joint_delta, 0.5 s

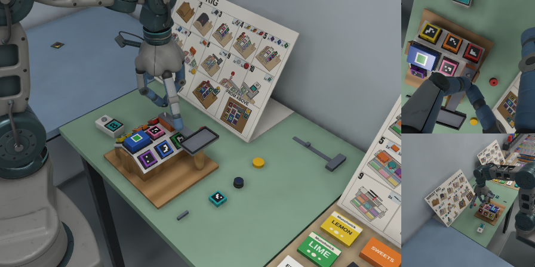R joints -63 69 6 108 0 67 14, 471 111 150, 0 0 -100, 94 -34 0, 0, tips 0 -8 157, 105 0 152, 0 8 157, -105 0 152. Torso joints 575. Base. Camera 16 -527 747, 49 55 -67, 74 -67 -1

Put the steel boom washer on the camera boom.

R450552542482502476496500t500505497i500500500m500493496r500500500 B500500500
